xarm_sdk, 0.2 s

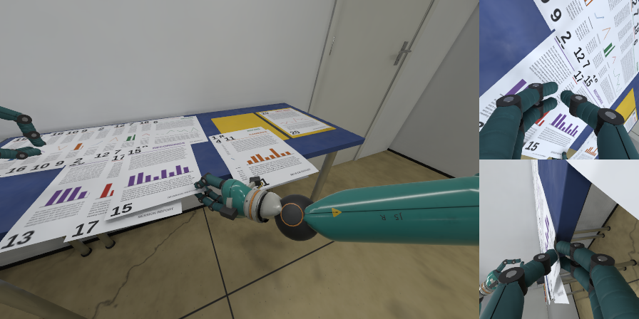R 480 96 754, 53 81 -26, -14 -22 -97, 0, tips 0 -9 147, 12 5 148, -12 5 148. L 500 457 867, 47 -18 -86, 81 -29 50, 3, tips 0 10 145, 12 -10 147, -12 -10 147. Base. Head 0 35. Camera 196 0 1042, 82 0 -57, 0 -100 0
right.set_servo_cartesian([480.5, 95.6, 753.5, -105.1, -0.5, -32.9])
right.set_gripper_position(0)
right.move_thumb(0.0, -8.9, 147.1)
right.move_index(11.5, 4.7, 147.7)
right.move_middle(-11.5, 5.2, 148.1)
left.set_servo_cartesian([499.9, 456.6, 866.5, 149.7, 0.7, 70.0])
left.set_gripper_position(19)
left.move_thumb(0.0, 10.3, 145.5)
left.move_index(11.5, -9.8, 146.6)
left.move_middle(-11.5, -9.5, 146.9)
base.move(0.0, 0.0, 0.0)
head.move(0.0, 35.0)

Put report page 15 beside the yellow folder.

right.set_servo_cartesian([481.0, 96.6, 761.9, -105.6, -0.5, -32.9])
right.move_thumb(0.0, -0.8, 144.2)
right.move_index(11.5, 2.7, 145.6)
right.move_middle(-11.5, 0.0, 145.3)
left.set_gripper_position(18)
left.move_index(11.5, -9.5, 146.5)
left.move_middle(-11.5, -9.3, 146.8)
